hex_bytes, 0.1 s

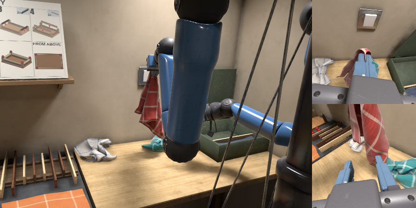R 100 350 1056, -92 34 21, 22 0 98, 45. L 4 154 1063, -18 47 86, 98 0 20, 2. Base. Camera 549, 1 26 97, 100 -5 0

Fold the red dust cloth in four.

8277FD81F8278477EF8F6800800800800800800FFE800800800
